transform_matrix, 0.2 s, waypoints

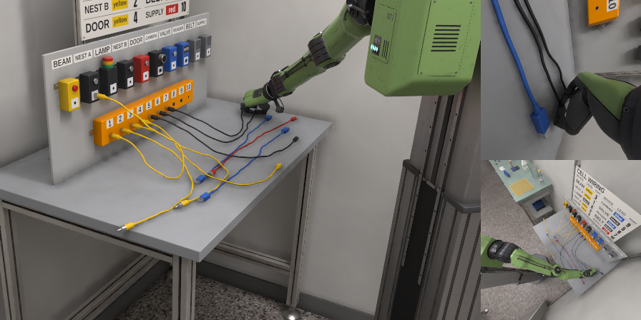R 125 -836 1, -29 -61 -74, 91 -42 -1, 2, tips 18 35 106, 18 59 107, 7 44 67, -10 41 59. Base. Camera 726 1063 676, -26 -88 -40, -97 26 6
matrix: 0.308 0.906 -0.290 0.125 0.670 -0.423 -0.610 -0.836 -0.675 -0.007 -0.738 0.001; gripper: 0.002; thumb: 0.018 0.035 0.106; index: 0.018 0.059 0.107; middle: 0.007 0.044 0.067; ring: -0.010 0.041 0.059
base: 0.000 0.000 0.000

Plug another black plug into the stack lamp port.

matrix: 0.295 0.910 -0.291 0.123 0.678 -0.414 -0.607 -0.836 -0.673 -0.018 -0.740 0.004; gripper: 0.000; thumb: 0.020 0.052 0.095; index: 0.022 0.042 0.097; middle: 0.007 0.044 0.064; ring: -0.010 0.041 0.057
